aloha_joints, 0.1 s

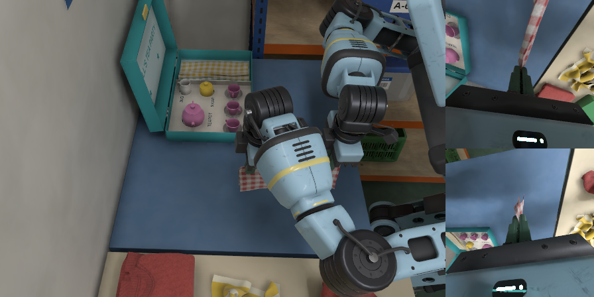R joints 147 -6 -85 89 -74 101 85, 406 94 181, 10 -13 -99, -19 97 -15, 2. L joints 132 30 -74 89 92 -100 -108, 582 128 180, 13 -12 -99, -19 97 -14, 3. Torso joints 257. Base. Camera 560 757 948, 9 -66 -75, -99 -13 0
[2.301, 0.519, -1.287, 1.561, 1.603, -1.739, -1.882, 0.02, 2.565, -0.110, -1.488, 1.558, -1.293, 1.757, 1.484, 0.02, 0.257, 0.000, 0.000, 0.000]

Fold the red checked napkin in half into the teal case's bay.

[2.300, 0.517, -1.288, 1.558, 1.602, -1.738, -1.883, 0.01, 2.563, -0.109, -1.488, 1.556, -1.293, 1.757, 1.481, 0.01, 0.257, 0.001, 0.000, -0.009]
